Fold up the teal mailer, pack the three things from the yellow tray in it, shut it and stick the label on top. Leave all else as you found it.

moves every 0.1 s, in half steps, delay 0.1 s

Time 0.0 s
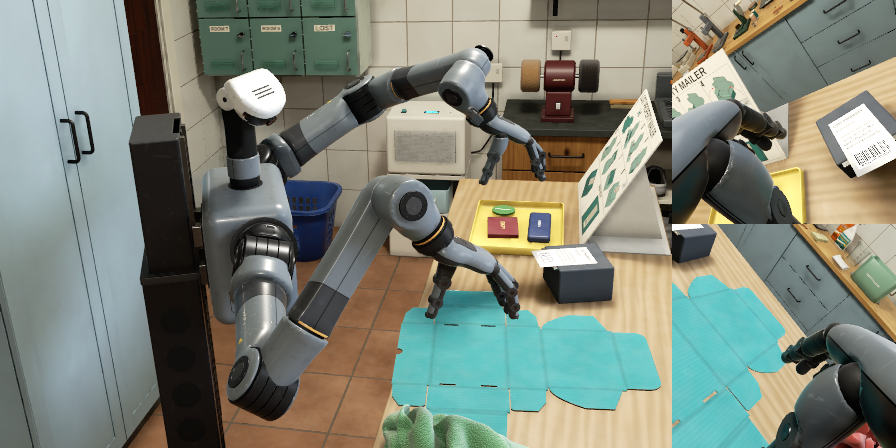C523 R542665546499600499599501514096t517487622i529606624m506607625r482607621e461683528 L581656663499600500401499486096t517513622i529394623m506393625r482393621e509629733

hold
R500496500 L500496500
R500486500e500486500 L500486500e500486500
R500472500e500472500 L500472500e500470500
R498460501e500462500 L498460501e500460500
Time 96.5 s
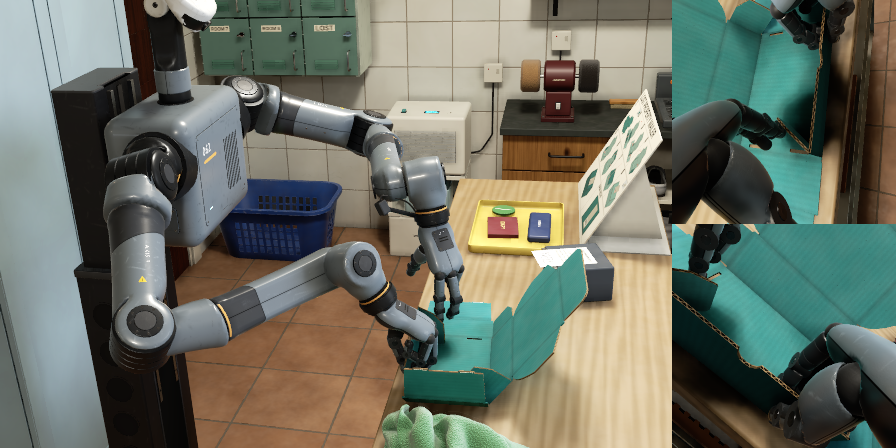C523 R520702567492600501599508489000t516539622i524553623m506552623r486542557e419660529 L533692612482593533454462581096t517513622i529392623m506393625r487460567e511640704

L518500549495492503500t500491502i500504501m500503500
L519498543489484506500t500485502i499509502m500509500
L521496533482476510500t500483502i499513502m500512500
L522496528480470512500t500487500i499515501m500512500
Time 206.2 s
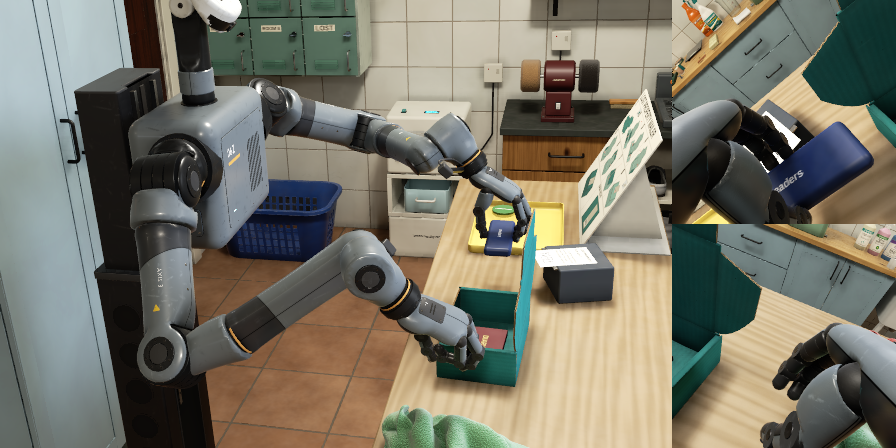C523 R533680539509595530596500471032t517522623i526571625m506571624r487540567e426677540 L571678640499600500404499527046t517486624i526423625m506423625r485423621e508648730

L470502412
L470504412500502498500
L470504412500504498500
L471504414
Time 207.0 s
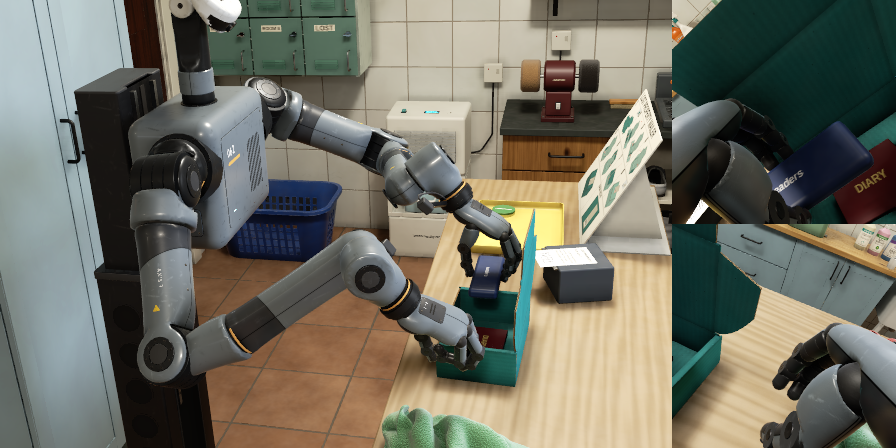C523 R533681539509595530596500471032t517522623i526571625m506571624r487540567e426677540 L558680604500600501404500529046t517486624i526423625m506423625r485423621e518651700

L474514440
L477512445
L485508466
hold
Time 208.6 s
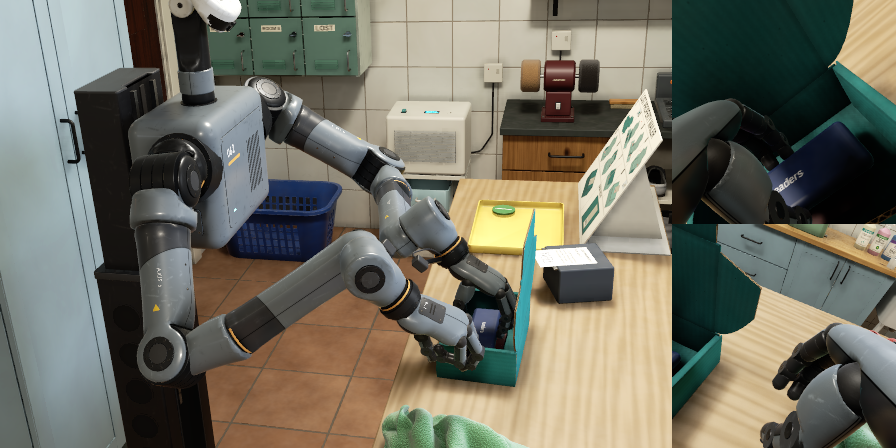C523 R533681539509595530596500471032t517522623i526571625m506571624r487540567e426676540 L555701590500600500404500529046t517486624i526423625m506423625r485423621e514657687

L500514500
hold
hold
hold
hold
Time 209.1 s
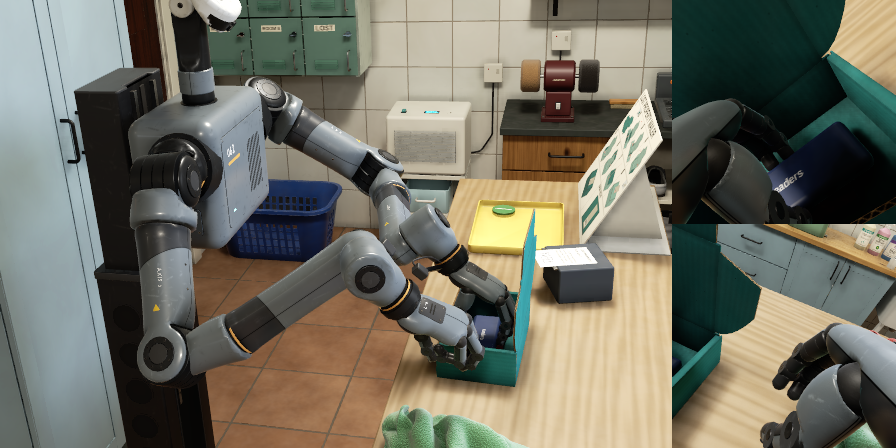C523 R533680539509595530596500471032t517522623i526571625m506571624r487540567e426676540 L555703590500600500404500529046t517486624i526423625m506423625r485423621e513658687

Lt500489499i500505499m500503499r500501500
Lt499500500i500501500m500501500r500501500
Lt500501500i500499500m500499500r500499500
Lt500501500i500498500m500498500r500498500
Lt500501500i500497500m500497500r500497500
Lt500502500i500497500m500497500r500497500
Lt500507500i501492500m500492500r499491500
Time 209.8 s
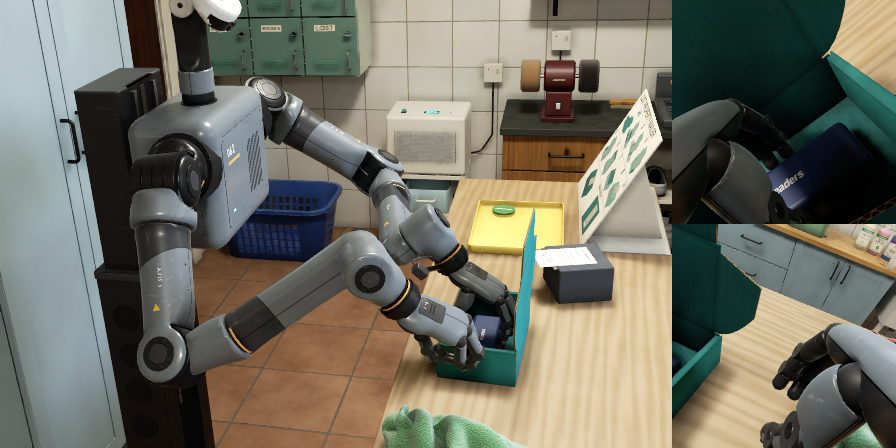C523 R533680539509595530596500471032t517522623i526571625m506571624r487540567e426676540 L555703590500600500404500529051t516489624i527421625m506421625r485421621e513658687

Lt501506500
Lt501504500
hold
L498484502
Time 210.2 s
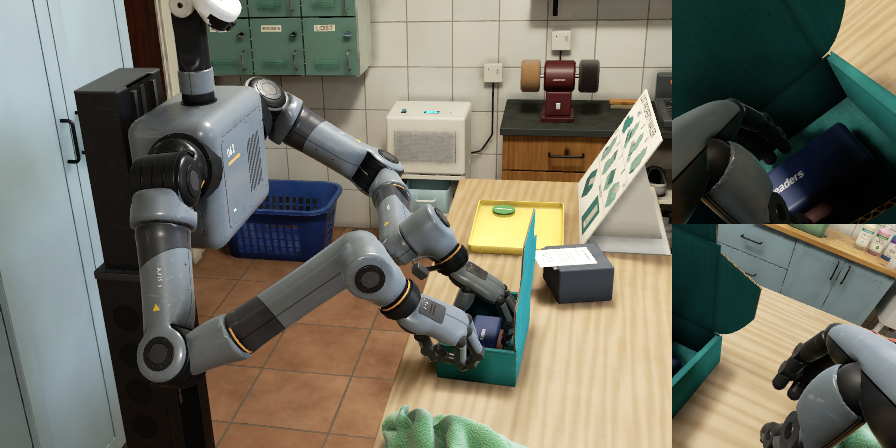C523 R533680539509595530596500471032t517522623i526571625m506571624r487540567e426676540 L555703590500600500404500529065t517494624i527413625m506413625r484413621e513658687

L496456503
L495432507e516476507
L495422515e519472513
L501432536500502502500t500505500i501494500m500494500r500495500
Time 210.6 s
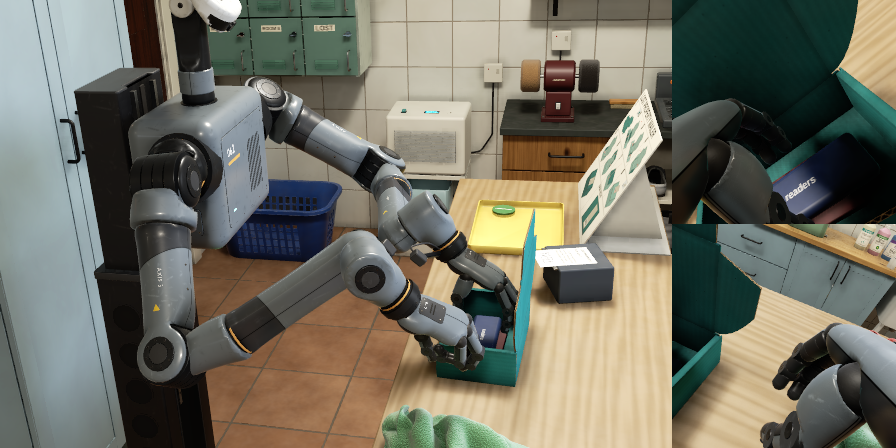C523 R533681539509595530596500472032t517522623i526571625m506571624r487540567e426677540 L554695591500600500404500529065t517495624i527413625m506413625r484412621e515655688

L513456565500504502500
L520478588500504500500
L524488597500506500500i500499500
L524492601e486488595
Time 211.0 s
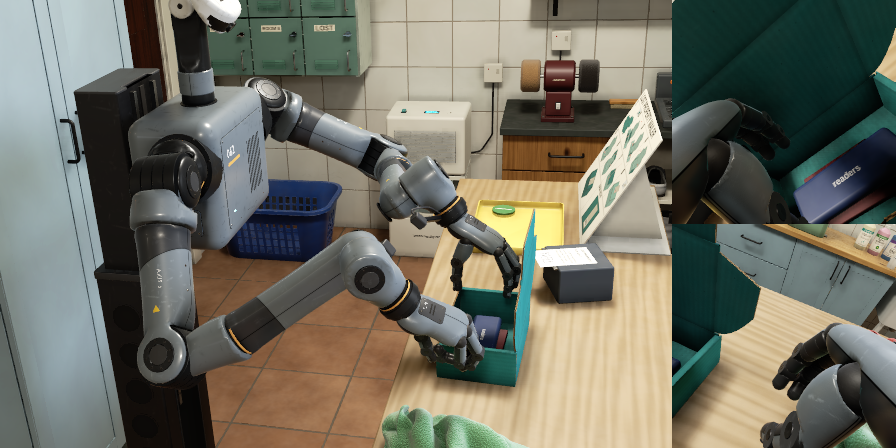C523 R533680539509595530596500471032t517522623i526571625m506571624r487540567e426677540 L556684603500600500405500531075t517499624i528407625m506407625r483408621e516653700

L524492601502504500500
L524492599502506500500
L524492599500506502500
L524492599500506502500
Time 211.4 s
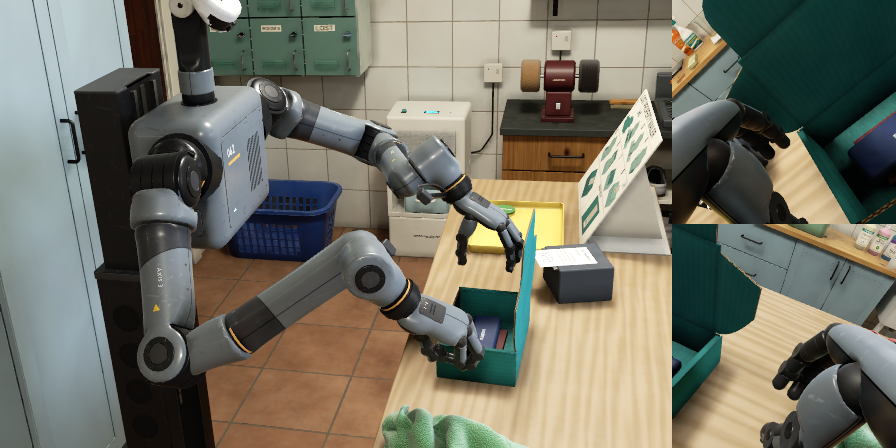C523 R533680539509595530596500472032t517522623i526571625m506571624r487540567e426677540 L562682625501600500406500535076t517500624i528407625m506407625r483407621e512651721

L524492601
L524492601502504500500e460462577
L524490599500506500500
L524490599500506500500
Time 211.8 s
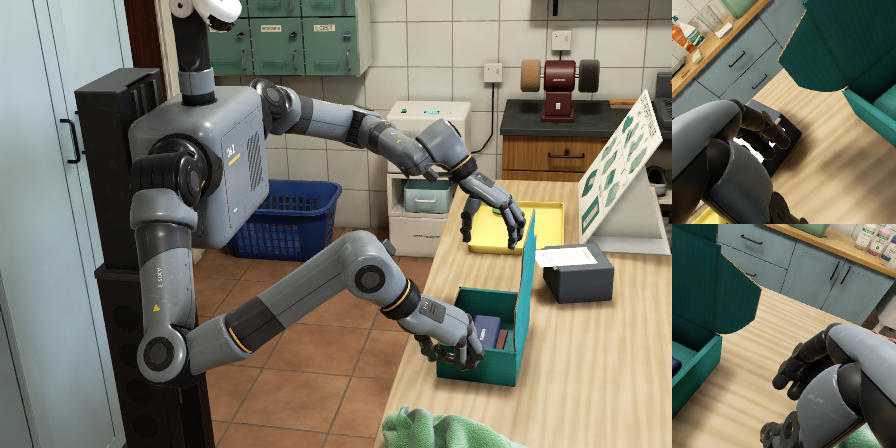C523 R533680540509595530596500472032t517522623i526571625m506571624r487540567e426677540 L567681648500600500408500539076t517500624i528407625m506407625r483407621e504645738

L524494599500504500500
L524498599500504500500
L526502601502506500500
L526506601502506500500
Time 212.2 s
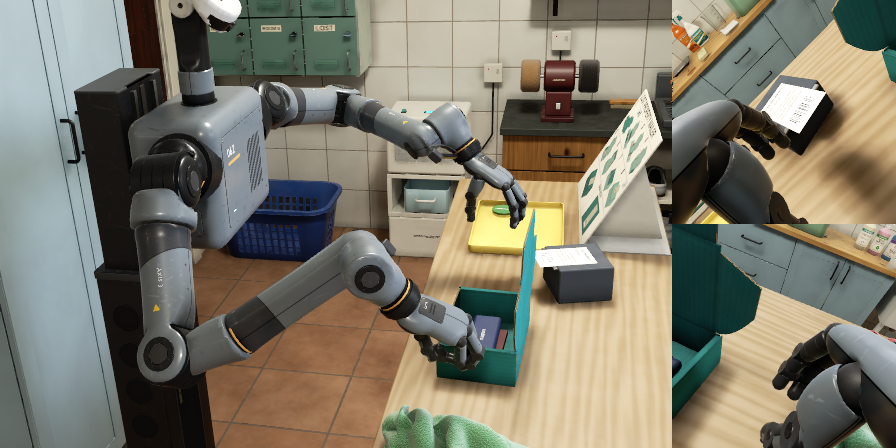C523 R533680539509595530596500472032t517522623i526571625m506571624r487540567e426677540 L572680669500600500410500543076t517500624i528407625m506407625r483407621e493635751

L524508599500506500500
L524510599500506502500
L526510601500506502500
L526510601500506500500
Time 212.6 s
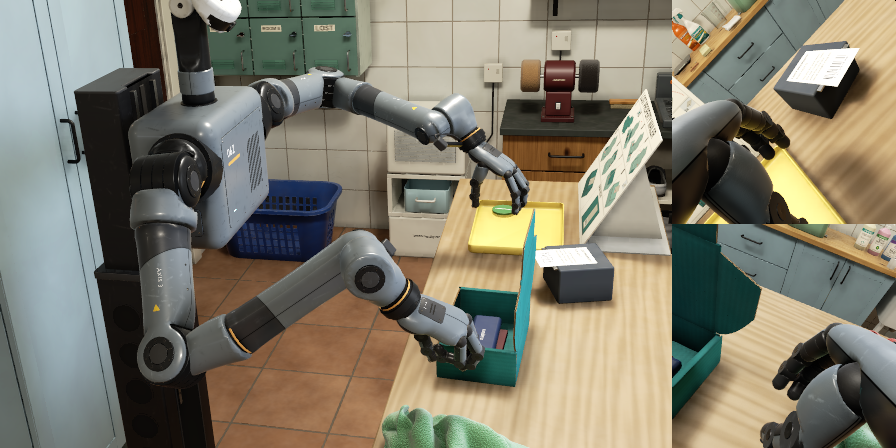C523 R533680539509595530596500472032t517522623i526571625m506571624r487540567e426677540 L578681691500600500412500547076t517500624i528407625m506407625r483407621e485626758

L526510601502506500500
L524510599502504500500
L524510599500504500500e496490503
L524510599500506500500e502500500
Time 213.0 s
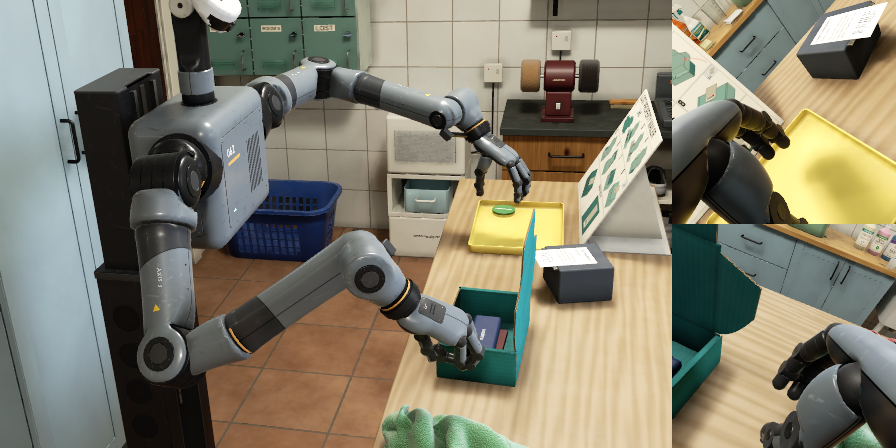C523 R533680539509595530596500471032t517522623i526571625m506571624r487540567e426677540 L584684713500600500414500551076t517500624i528407625m506407625r483407621e482621760

L524514599502506500500e509516496
L523528593502504500500e511528494
L521544584
L516558570
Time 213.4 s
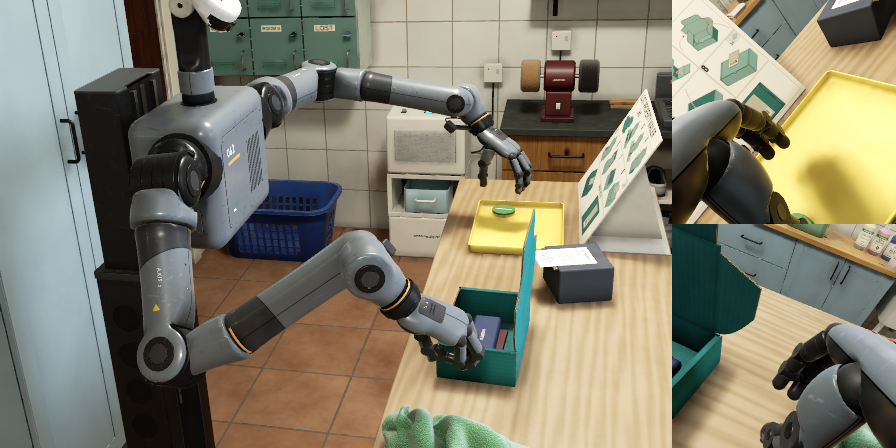C523 R533680539509595530596500471032t517522623i526571625m506571624r487540567e426676540 L589687734500600500416500555076t517500624i528407625m506407625r483407621e483624759

L511566555
L505556536
L503526514
hold
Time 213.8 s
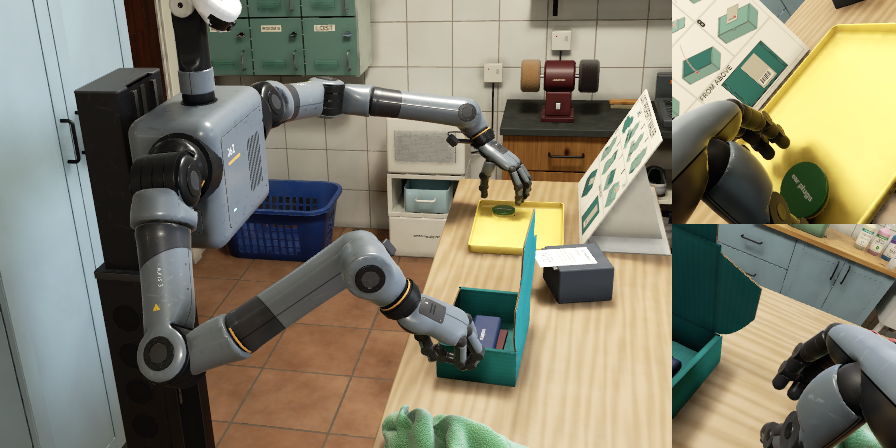C523 R534680540509595530596500471032t517522623i526571625m506571624r487540567e426676540 L592700747500600500416500555076t517500624i528407625m506407625r483407621e486633756

hold
L500498500500502500500
hold
L500500500500500500500
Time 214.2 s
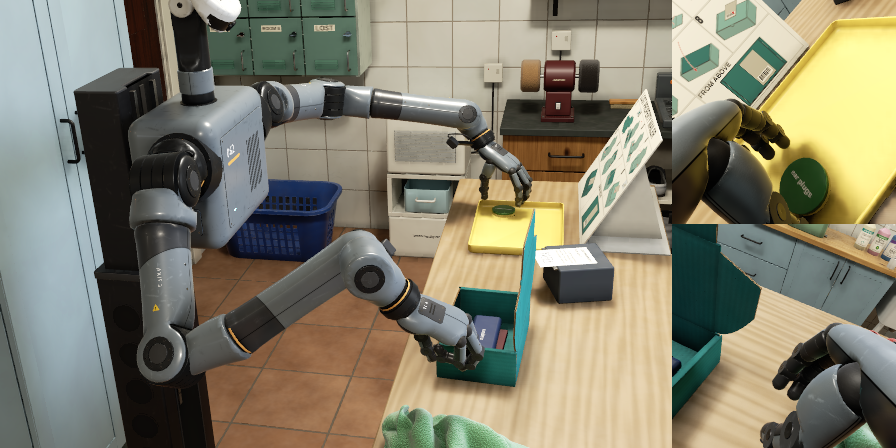C523 R533680539509595530596500471032t517522623i526571625m506571624r487540567e426676540 L592701747500600500417500555076t517500624i528407625m506407625r483407621e487634756

L502506498
L506514499
L506520499
L504526499
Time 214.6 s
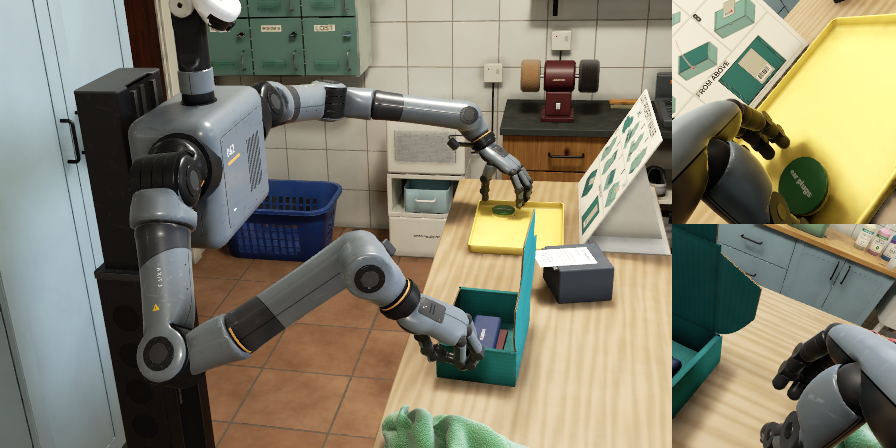C523 R533680539509595530596500471032t517522623i526571625m506571624r487540567e426676540 L592702747500600500417500555076t517500624i528407625m506407625r483407621e487635755

L502522500
L500510500
hold
hold
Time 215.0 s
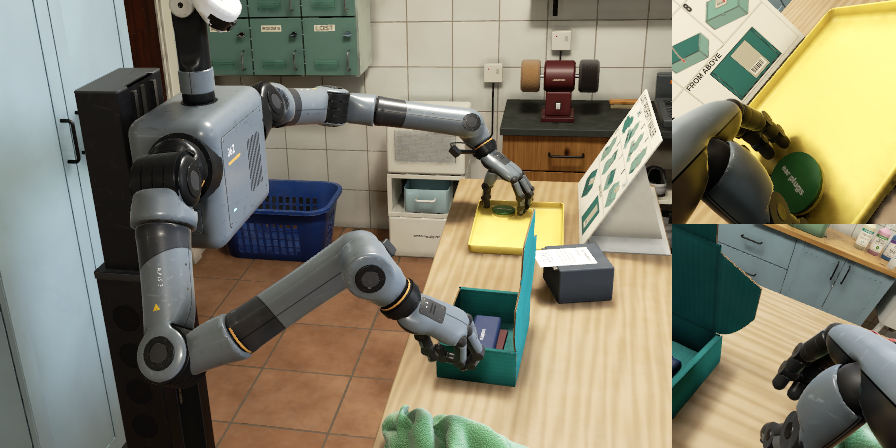C523 R534680540509595530596500471032t517522623i526571625m506571624r487540567e426676540 L593706747500600500417500555076t517500624i528407625m506407625r483407621e488637754

Lt500495500i499506500m500506500r501506500
Lt500489500i499511500m500511500r501511500
Lt500489500i499512500m500512500r501512500
Lt500489500i499512500m500512500r501512500
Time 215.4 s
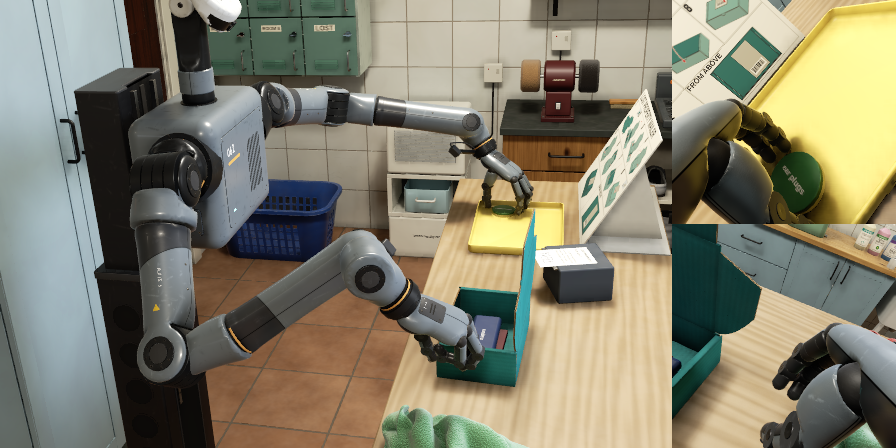C523 R533680539509595530596500471032t517522623i526571625m506571624r487540567e426676540 L593706747500600500417500555062t517493624i527415625m506414625r484415621e488637754

Lt500491500i500505500m500505500r500505500
Lt500502500i500499500m500505500r500504500
Lt500495500i500504500m500500499r500503500
Lt501488499i499509499m500502499
Lt501480497i499512498m500503499
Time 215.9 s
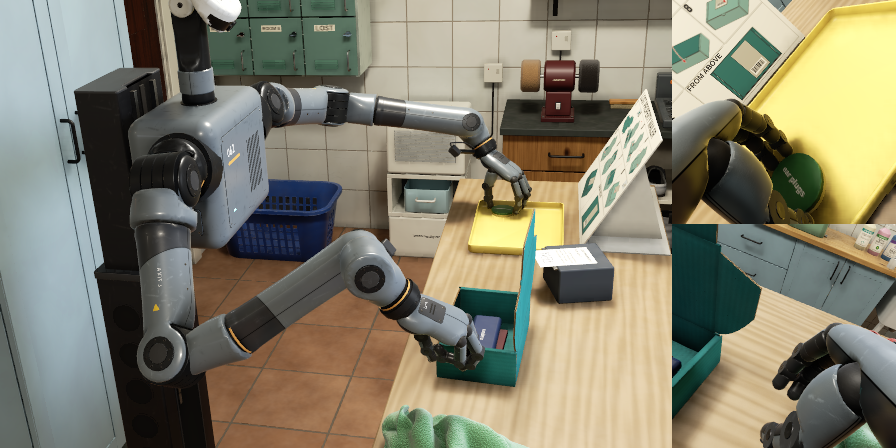C523 R533680539509595530596500471032t517522623i526571625m506571624r487540567e426676540 L593706747500600500417500555052t517489624i527419625m506422625r485424621e488637754

hold
Lt502480497i499514498m500507499r500503500
Lt503486498r500504500
Lt501494500i499507500r500505500
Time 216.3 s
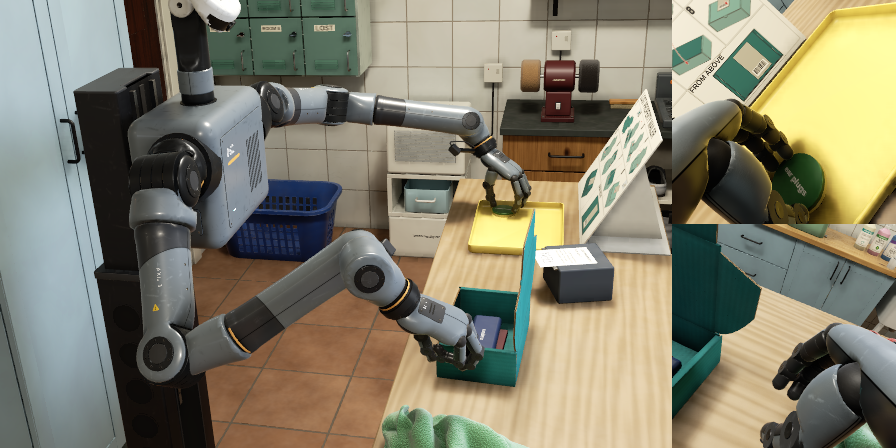C523 R533680539509595530596500472032t517522623i526571625m506571624r487540567e426676540 L593705747501600500417500555036t516478622i526425624m506425624r485426621e488637754

Lt501493499
Lt501496500i500504500m500503500
L498508500t501500500i500502500m500501500
L500500500t501502500i500501500
L500496502t501503500i500499500m500499500r500498500
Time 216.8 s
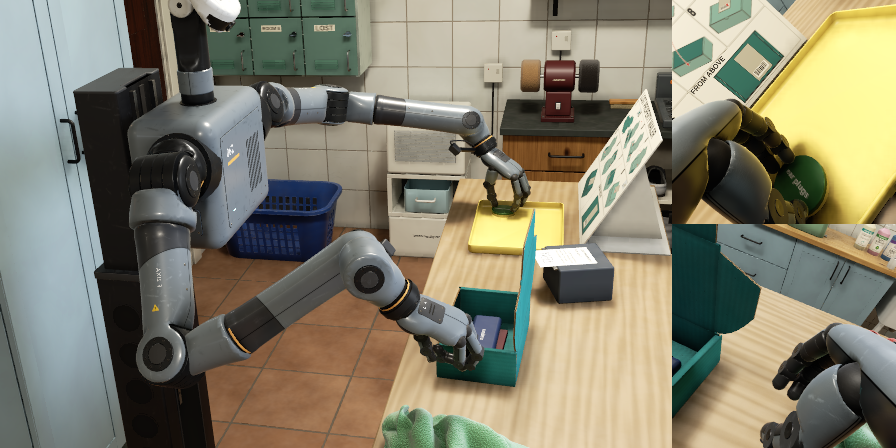C523 R533680539509595530596500471032t517522623i526571625m506571624r487540567e426676540 L593705747501600500417500555036t516479623i526427625m506426624r485431621e488637754

Lt500510501i501491501m500491501r499489501
Lt500516501i502483501m500483501r498482501
Lt500517500i502482500m500483500r499484501
Lr499486499
